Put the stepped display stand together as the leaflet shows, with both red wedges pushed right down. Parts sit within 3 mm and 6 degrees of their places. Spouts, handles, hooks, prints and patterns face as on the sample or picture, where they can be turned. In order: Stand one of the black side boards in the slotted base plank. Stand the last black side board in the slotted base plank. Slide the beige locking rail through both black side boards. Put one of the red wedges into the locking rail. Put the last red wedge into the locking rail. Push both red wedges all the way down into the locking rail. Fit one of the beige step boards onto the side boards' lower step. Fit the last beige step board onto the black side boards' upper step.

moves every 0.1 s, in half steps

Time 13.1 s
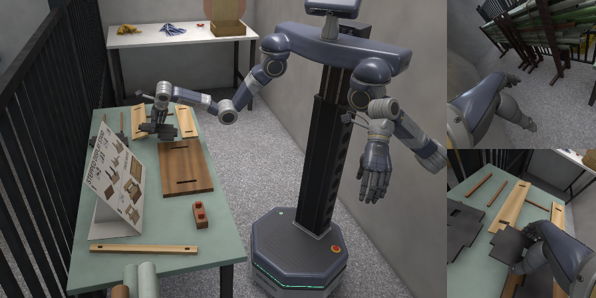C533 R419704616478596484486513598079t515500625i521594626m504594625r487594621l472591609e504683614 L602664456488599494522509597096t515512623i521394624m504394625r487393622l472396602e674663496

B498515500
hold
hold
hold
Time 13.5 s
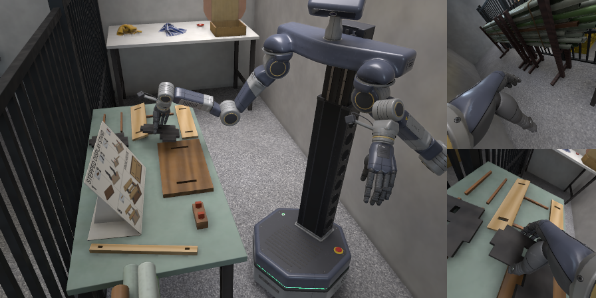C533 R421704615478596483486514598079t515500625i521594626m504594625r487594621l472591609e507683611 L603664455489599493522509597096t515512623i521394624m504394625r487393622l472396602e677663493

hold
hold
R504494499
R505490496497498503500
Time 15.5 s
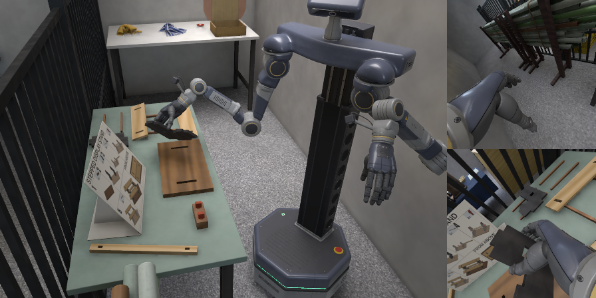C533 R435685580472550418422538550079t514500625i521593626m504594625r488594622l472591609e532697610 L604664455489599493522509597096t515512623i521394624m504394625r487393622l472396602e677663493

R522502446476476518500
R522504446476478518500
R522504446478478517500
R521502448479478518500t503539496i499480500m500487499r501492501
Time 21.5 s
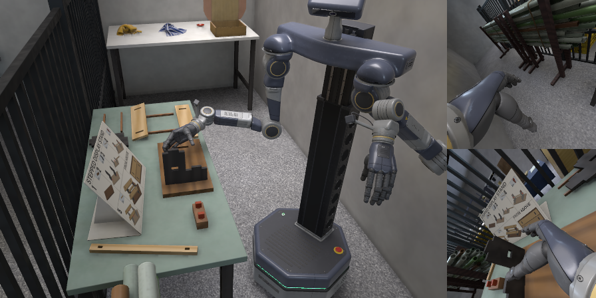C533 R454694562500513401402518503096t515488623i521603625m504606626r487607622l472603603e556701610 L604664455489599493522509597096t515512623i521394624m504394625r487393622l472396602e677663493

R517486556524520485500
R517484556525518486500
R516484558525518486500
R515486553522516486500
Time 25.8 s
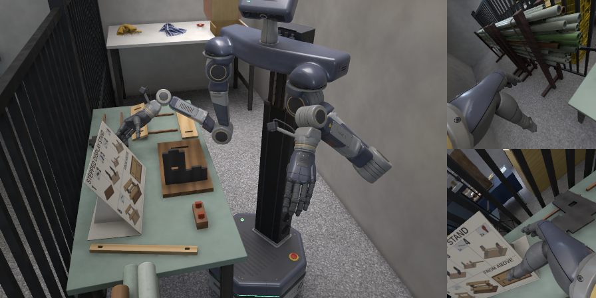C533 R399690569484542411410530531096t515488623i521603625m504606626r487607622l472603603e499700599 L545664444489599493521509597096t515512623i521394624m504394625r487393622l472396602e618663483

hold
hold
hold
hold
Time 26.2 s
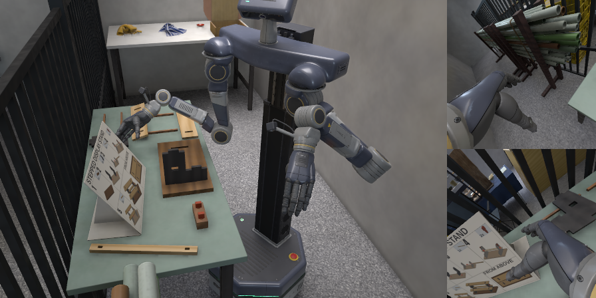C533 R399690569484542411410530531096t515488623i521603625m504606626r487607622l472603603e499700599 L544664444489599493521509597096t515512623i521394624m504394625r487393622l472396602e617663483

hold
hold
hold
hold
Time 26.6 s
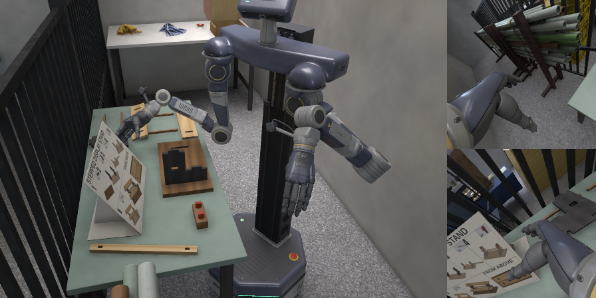C533 R399691569484542411410530531096t515488623i521603625m504606626r487607622l472603603e499700599 L544664444489599493521509597096t515512623i521394624m504394625r487393622l472396602e617663483

R497502508503502497500t500501501i500501500m500499500r500498500l500501500
R489504515509506495500
R481508524515510492500
R475510532519514489500m500499500
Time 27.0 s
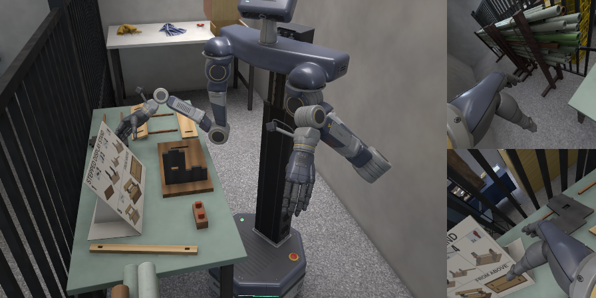C533 R396692573481550416413531538096t515489623i521604625m504605626r487605622l472603603e496701599 L544664444489599493521509597096t515512623i521394624m504394625r487393622l472396602e617663483

R467512542522520486500
R464514544527522485500
R463516546528520483500
R462514544528520483500
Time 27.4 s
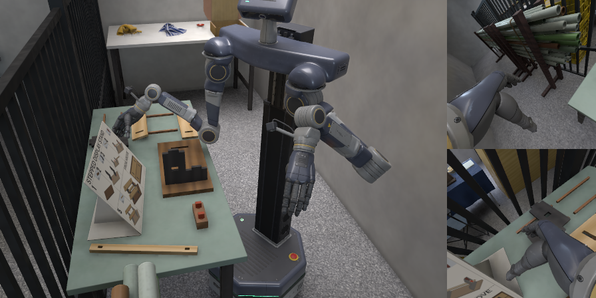C533 R388696582477566428423532555096t515489623i521604625m504604626r487605622l472603603e485700599 L544664444489599493521509597096t515512623i521394624m504394625r487393622l472396602e617663483

R462516544528520483500
R462516544528522483500
R462516544529522485500
R463516543529520485500
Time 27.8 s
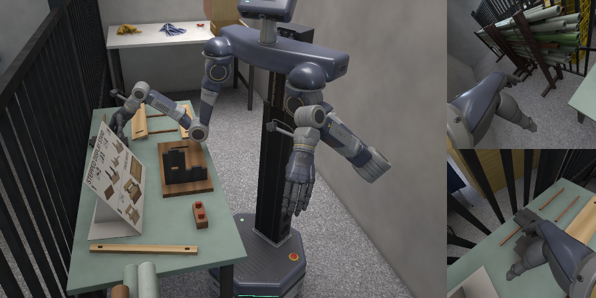C533 R379701593476584451439526574096t515489623i521604625m504604626r487605622l472604603e473697598 L544664444489599493521509597096t515512623i521394624m504394625r487393622l472396602e618663483

R463516543528520483500
R462516544528522483500
R460516546527522485500
R462518544527520485500
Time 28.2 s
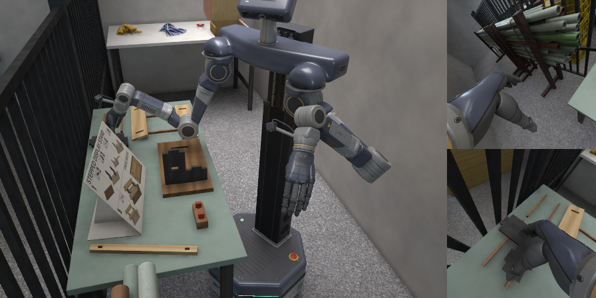C533 R370705604481594473454516587096t515489623i521604625m504604626r487605622l472604603e461693598 L544664444489599493521509597096t515512623i521394624m504394625r487393622l472396602e618663483

R462518544529520485500
R460516543529520485500
R462516539525520486500
R468516533521518487500
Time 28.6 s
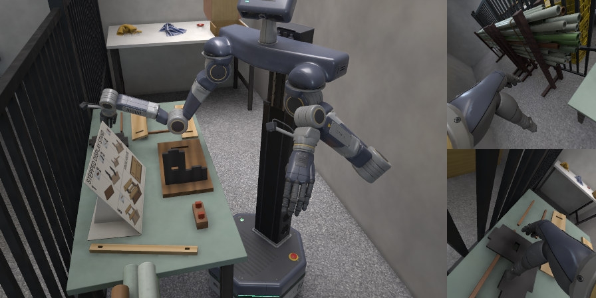C533 R362709613490599494469502595096t515489623i521604625m504604626r487605622l472604603e450686597 L544664444489599493521509597096t515512623i521394624m504394625r487393622l472396602e618663483

R478510527516512491500
R488506516512508495500 L501500502
R495502510
hold
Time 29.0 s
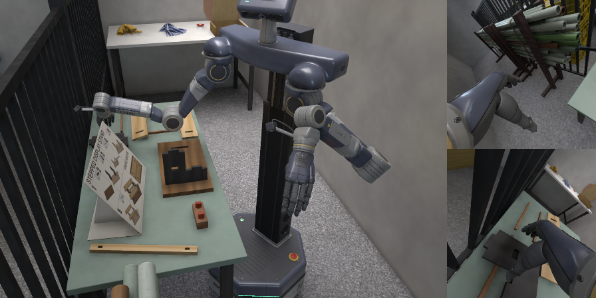C533 R359710617494600502474497597096t515489623i521604625m504604626r487605622l472604603e445682597 L544664444489599493521509597096t515512623i521394624m504394625r487393622l472396602e618664483

hold
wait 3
R504500499
hold
hold
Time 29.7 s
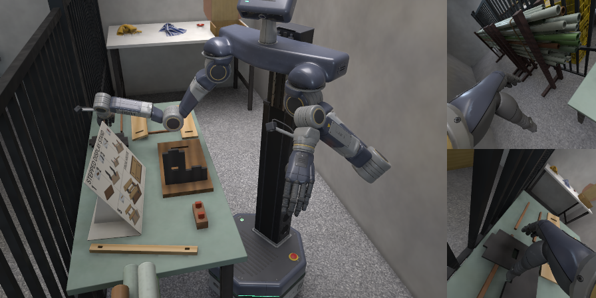C533 R360710616494600502474497596096t515489623i521604625m504604626r487605622l472604603e446683597 L544664444489599493521509597096t515512623i521394624m504394625r487393622l472396602e617663483

hold
R500506500
R500516500
R500526500
R500532500
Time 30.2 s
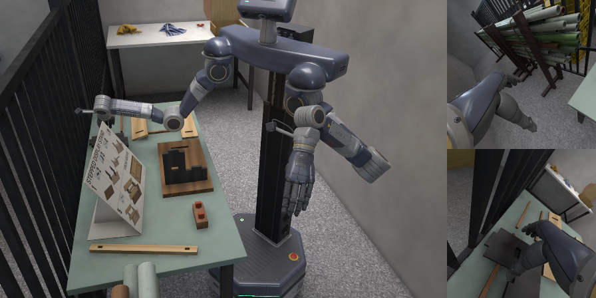C533 R360713616494600502474497596096t515489623i521604625m504604626r487605622l472604603e446683597 L544664444489599493521509597096t515512623i521394624m504394625r487393622l472396602e617663483

R501534502502500499500
R501530502
R501520502
R501510502
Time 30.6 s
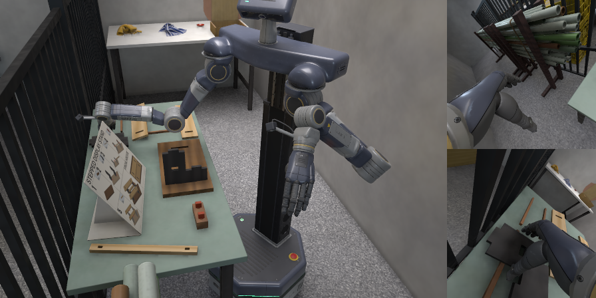C533 R359720616494600503474496596096t515489623i521604625m504604626r487605622l472604603e447684597 L544664444489599493521509597096t515512623i521394624m504394625r487393622l472396602e617663483

hold
R503500500
hold
hold
Rt500506501i500495501m500496500r500496500l500498501
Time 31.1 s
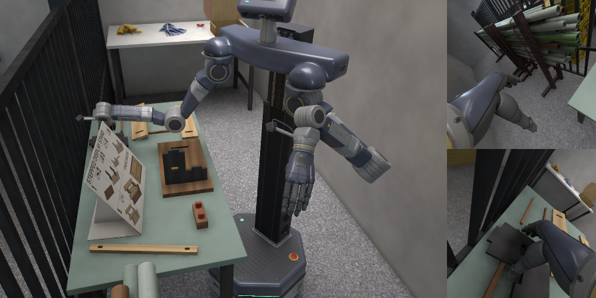C533 R360721616494600502474496596096t515489623i521604625m504604626r487605622l472603603e447684597 L544664444489599493521509597096t515512623i521394624m504394625r487393622l472396602e617663483

Rt500513501i500488501m500489500r500489500l500492504
Ri500489500m500489500r500489500
Rt500504502i500499500m500501500r500496500l500496502
Rt500520503i500493502m500500501r500498500
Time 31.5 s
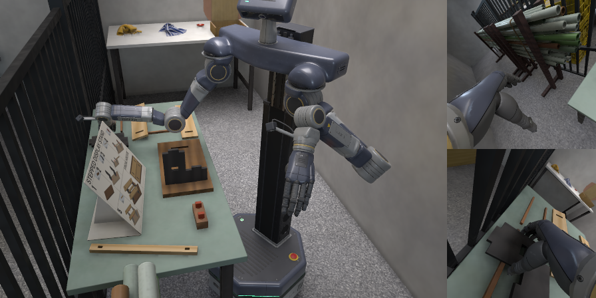C533 R360721616494600502474496596085t516497626i521596626m504598626r487596622l472596606e447684597 L544664444489599493521509597096t515512623i521394624m504394625r487393622l472396602e617663483

Rt501538500i499483503m500495501r500496500
Rt501545497i499476502m500490500r500493500
R501492502i499474501m500490499r501491501e497498508
R501484502t500541495i500472500m501489499l500499501
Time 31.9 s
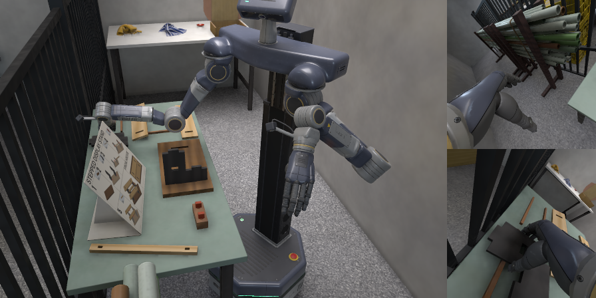C533 R360720616494600503474496596079t516503627i520597626m503597626r487597621l472597606e447684598 L544664444489599493521509597096t515512623i521394624m504394625r487393622l472396602e617664483

R500472503497498500500r501491501
R501464502494496502500
R503456503491492502500i499475501m500491500
R503454503487488503500
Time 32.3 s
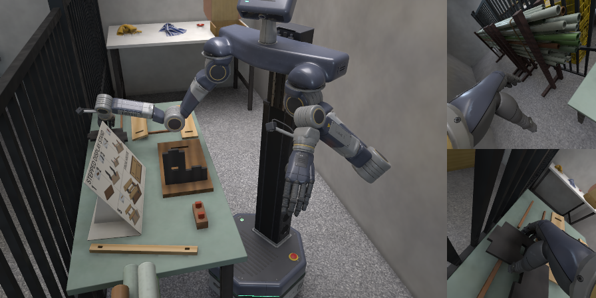C533 R359712616493600497470500595079t516502626i521596626m504596626r487596622l472596607e447684599 L544664444489599493521509597096t515512623i521394624m504394625r487393622l472396602e618663483

R503454503484486503500
R504462505484486503500
R501472504487490503500
R501482502491494502500
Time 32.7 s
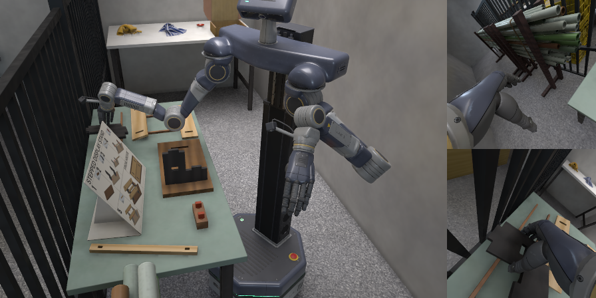C533 R359705616491599486461509592079t516502626i520596626m504596626r487596622l472596607e447684600 L544664444489599493521509597096t515512623i521394624m504394625r487393622l472396602e618663483

R501488502
R501494502498498501500
hold
hold
Rt499541496i500474501 B500500499
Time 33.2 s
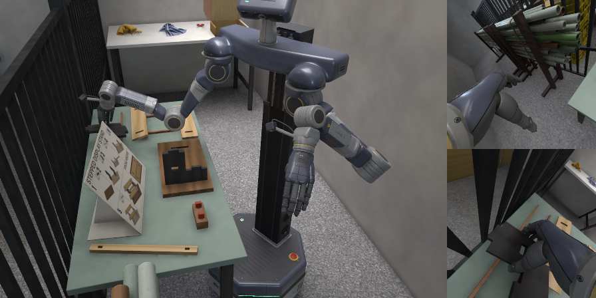C533 R359704616490598485460510591079t516502626i520596626m504596626r487596622l472596607e447684601 L544664444489599493521509597096t515512623i521394624m504394625r487393622l472396602e618663483

B498502492
B494506479
B490511465
R507494502500500500500 B486515452
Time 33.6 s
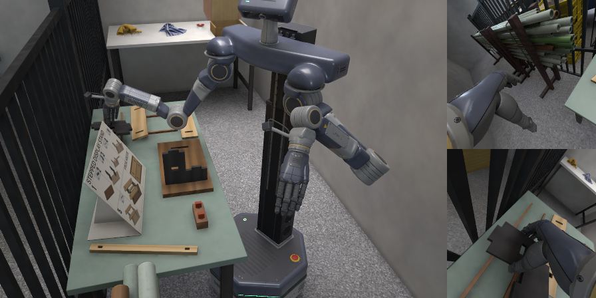C533 R365705627490598486465510593079t515502626i521596626m504596626r487596622l472596607e452684606 L539664444488599494527509596096t515512623i521394624m504394625r487393622l472396602e615664479

B483518441
B481520433
B480521429
B480522428
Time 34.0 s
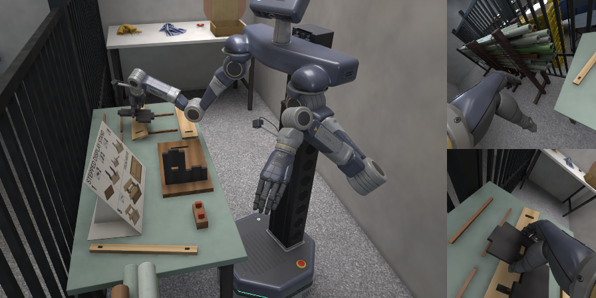C533 R391704660487598488484510598079t515502626i521596626m504596626r487596622l472596607e472684622 L526664447487599496545509589096t515512623i521394624m504394625r487393622l472396602e607664466

R500498500 B481521430
B483520435
B485517443
B487514454
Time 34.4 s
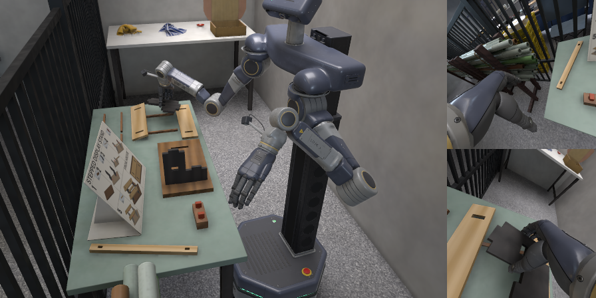C533 R422704687485598491504510599079t515502626i521596626m504596626r487596622l472596607e494684634 L513664451487599499562509578096t515512623i521394624m504394625r487393622l472396602e595663454

B491509467
L501498502 B495505481
hold
hold
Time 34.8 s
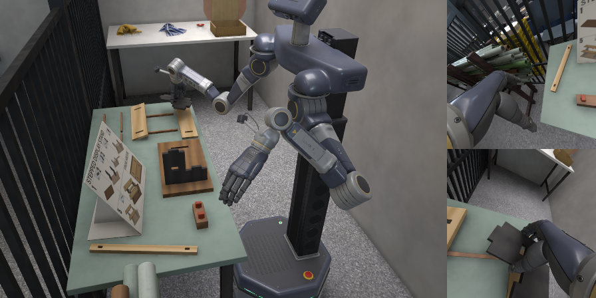C533 R434704695484598492511510599079t515502626i521596626m504596626r487596622l472596607e502684638 L508664454487599500567509574096t515512623i521394624m504394625r487393622l472396602e591663451

Rt499540496m500490500
hold
hold
hold
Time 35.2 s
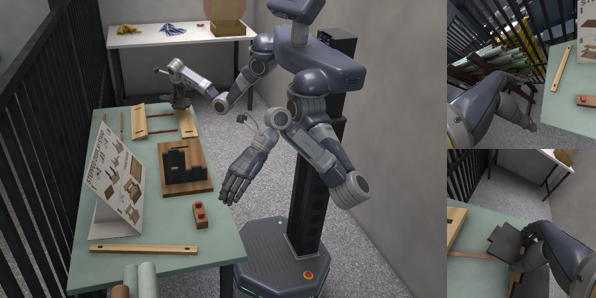C533 R433704695484598492510510599079t515502626i521596626m504596626r487596622l472596607e502684638 L508664454487599500567509574096t515512623i521394624m504394625r487393622l472396602e591663451

hold
hold
R502496493497496503500
R504494483494492505500
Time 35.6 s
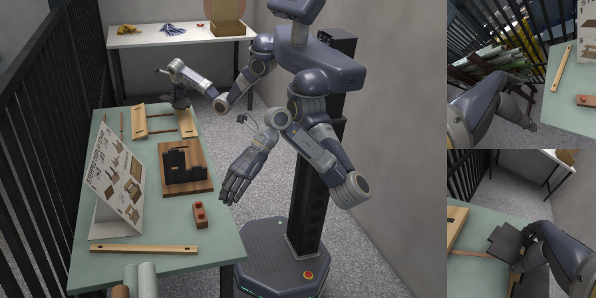C533 R433704694484598491509510599079t514502626i521596626m504596626r487596622l472596607e502684637 L508664454487599500567509574096t515512623i521394624m504394625r487393622l472396602e591663451

R508492472491488511500
R507490462486484515500
R507490454483480517500
R508490448480476520500
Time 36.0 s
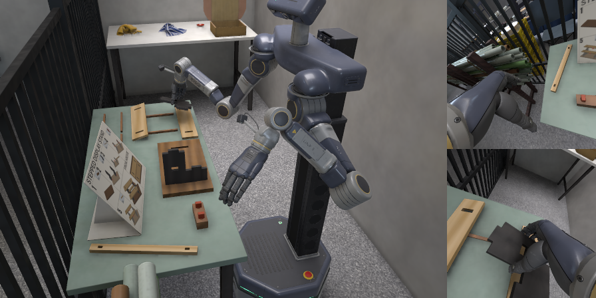C533 R434702684474594478494521597079t514502626i521595626m504596626r487596622l472596607e506688634 L508664454487599500567509574096t515512623i521394624m504394625r487393622l472396602e591663451

R506490447480476520500t501540496
R506490447480476520500
R506490447480476520500
R508490448480476520500
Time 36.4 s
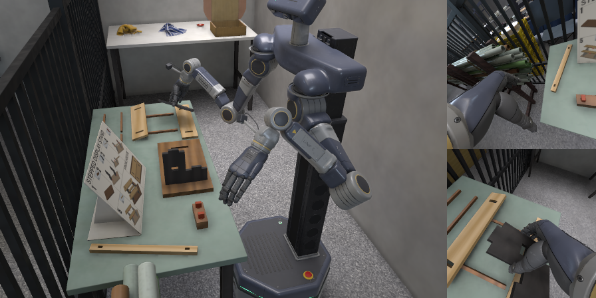C533 R435700672466585459472533590079t514502626i521595626m504596626r487596622l472596607e511692630 L508664454487599500567509574096t515512623i521394624m504394625r487393622l472396602e591663451

R508490448480476520500
R506492447480476520500
R505492448480476520500
R505492448480476520500
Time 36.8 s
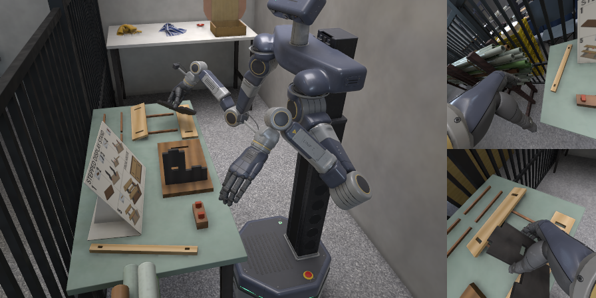C533 R436698659463572441451539578079t514502626i521595626m504596626r487596622l472596607e516695627 L508664454487599500567509574096t515512623i521394624m504394625r487393622l472396602e591663451

R505492448480476520500t502539497
R505490448482476521500
R505490448482476521500
R505492448480476520500
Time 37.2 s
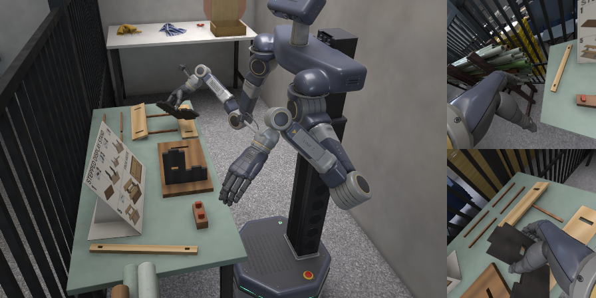C533 R436696647465557426432539562079t514501626i521595626m504596626r487596622l472596607e521697624 L508664454487599500567509574096t515512623i521394624m504394625r487393622l472396602e591663451

R505492448480476520500
R504494446480476520500
R504492446480476520500
R504492446480476520500
